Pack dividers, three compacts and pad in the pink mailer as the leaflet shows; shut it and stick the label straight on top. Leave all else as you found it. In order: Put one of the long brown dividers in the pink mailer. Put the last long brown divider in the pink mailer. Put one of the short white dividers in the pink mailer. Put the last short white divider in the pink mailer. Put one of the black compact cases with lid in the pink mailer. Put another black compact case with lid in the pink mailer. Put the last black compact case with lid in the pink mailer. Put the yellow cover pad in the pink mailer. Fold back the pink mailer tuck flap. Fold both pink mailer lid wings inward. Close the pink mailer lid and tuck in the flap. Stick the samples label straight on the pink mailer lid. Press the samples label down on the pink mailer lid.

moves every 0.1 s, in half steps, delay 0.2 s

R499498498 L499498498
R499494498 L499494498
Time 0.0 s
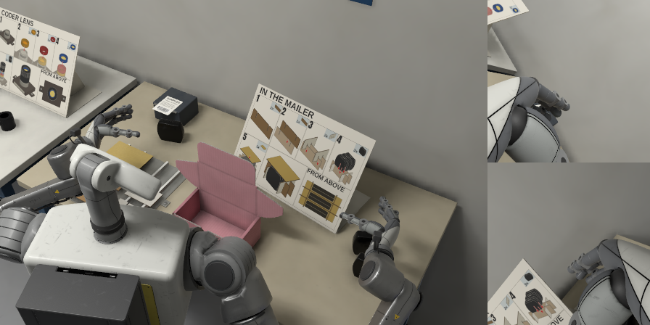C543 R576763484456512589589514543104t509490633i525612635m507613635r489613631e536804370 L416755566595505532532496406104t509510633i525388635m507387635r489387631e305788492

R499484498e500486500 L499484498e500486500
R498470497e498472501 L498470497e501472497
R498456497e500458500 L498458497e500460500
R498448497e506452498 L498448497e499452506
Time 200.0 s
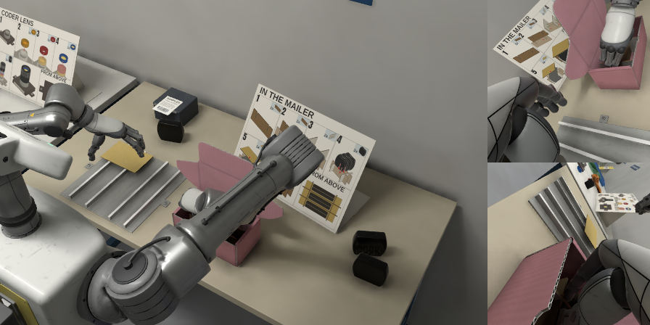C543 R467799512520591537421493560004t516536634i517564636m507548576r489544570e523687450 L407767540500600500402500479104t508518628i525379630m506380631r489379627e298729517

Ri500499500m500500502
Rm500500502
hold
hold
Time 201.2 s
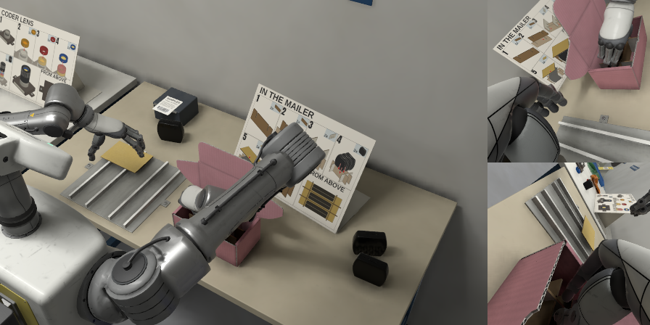C543 R467796512520591537421493561004t516536634i517564636m506548580r489544571e523685449 L407767540500600500402500479104t508518628i525379630m506380631r489379627e298729517

R496444490e495450492
R495446489
R496464493
hold
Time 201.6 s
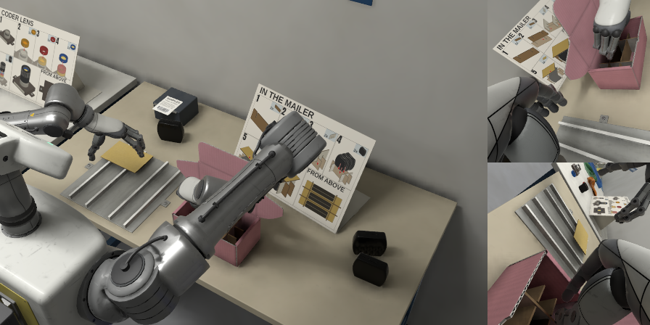C543 R467786512520591537421493560004t516536634i517564636m506548580r489544571e523676448 L407766540500600500402500479104t508518628i525379630m506380631r489379627e298729517

hold
hold
hold
R500498496
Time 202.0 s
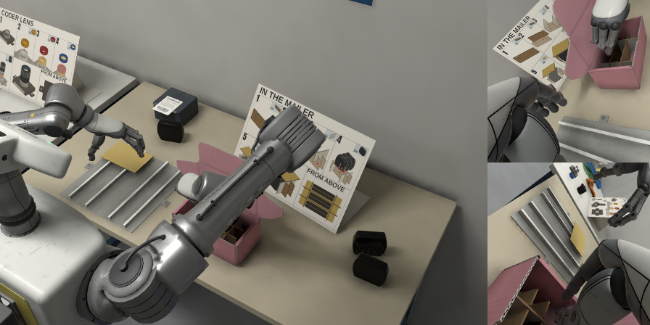C543 R466784511520591537421493560004t516536634i517564636m506548580r489544571e522672447 L407767540500600500402500479104t508518628i525379630m506380631r489379627e298729517

hold
R501498494
hold
hold
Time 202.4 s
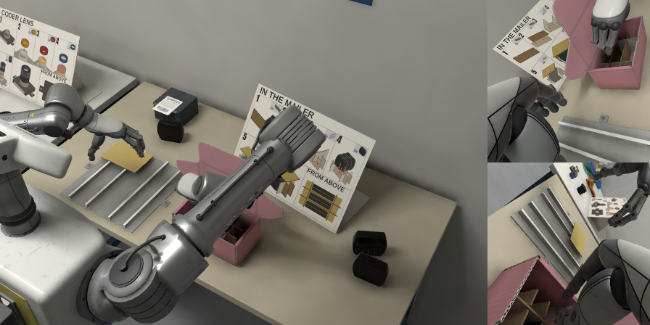C543 R466783511520591537421493560004t516536634i517564636m506548580r489544571e522672447 L407767540500600500402500479104t508518628i525379630m506380631r489379627e298729517

hold
Li500501500m500501500
Lt500498502i497502502m499516502r499509502
Lt500495503i494505503m499553488r498542499
Lt501492504i493507503m500565464r500571472
Li495507502m502548452r501560451
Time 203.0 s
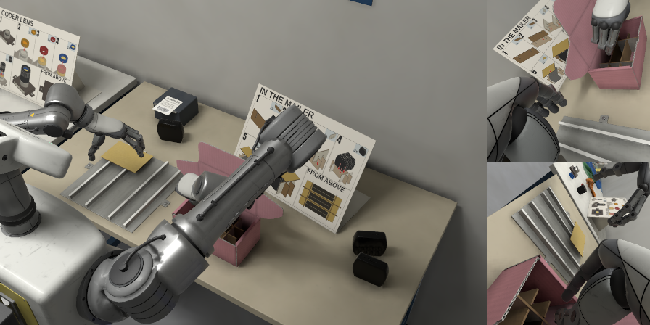C543 R466783511520591537421493560004t516536634i517564636m506548580r489544571e522672447 L407767540500600500402500479104t508518629i524380631m506385631r489381627e298729517

Lm502519466r503529451
hold
Lm500501495
Lr500500497
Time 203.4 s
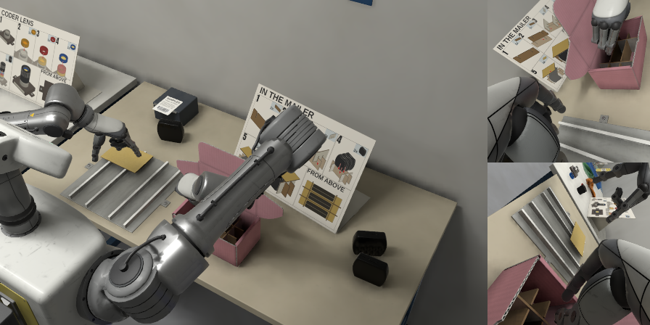C543 R466783511520591537421493560004t516536634i517564636m506548580r489544571e522672447 L407767540500600500402500479074t509510633i517388634m507452585r489456582e298729517

Lr500500498
hold
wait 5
R521492482498506501500 L510504520507504500500t501498501i500502501
R546486464495512503500 L520512546516510499500t500499501i500501501
